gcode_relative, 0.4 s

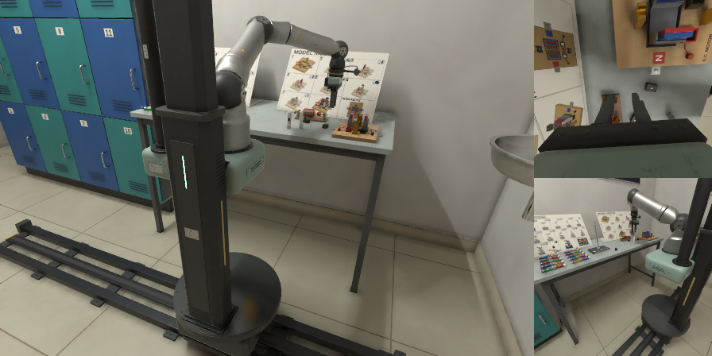R 628 -215 852, 0 0 -100, -100 -4 0, 32. Base. Camera -733 -447 1141, 83 33 -44, 38 -92 2

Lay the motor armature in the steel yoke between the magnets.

G91 G1 X29.5 Y55.6 Z-18.7 A-0.1 B0.3 C0.8 S31.5
